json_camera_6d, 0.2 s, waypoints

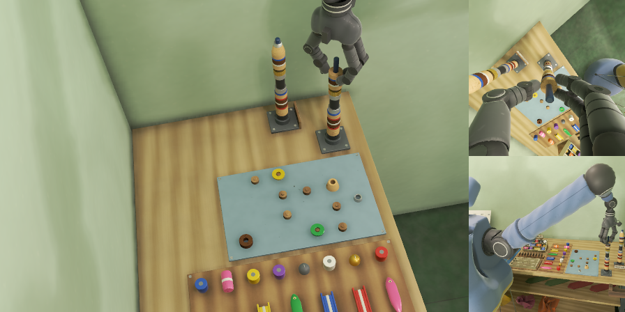R 226 -195 1322, 11 59 80, 82 40 -40, 25, tips 0 -23 175, 15 24 177, -15 24 177. Base. Camera 1220, -11 -59 -80
{"arm": {"position": [0.226, -0.195, 1.322], "rotation": [0.557, -0.703, 0.442, 0.823, 0.398, -0.405], "gripper": 0.025, "thumb": [0.000, -0.023, 0.175], "index": [0.015, 0.024, 0.177], "middle": [-0.015, 0.024, 0.177]}, "base": [0.000, 0.000, 0.000]}

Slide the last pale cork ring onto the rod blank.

{"arm": {"position": [0.226, -0.195, 1.322], "rotation": [0.557, -0.703, 0.443, 0.823, 0.399, -0.403], "gripper": 0.032, "thumb": [0.000, -0.027, 0.175], "index": [0.015, 0.027, 0.177], "middle": [-0.015, 0.027, 0.177]}, "base": [0.000, 0.000, 0.000]}
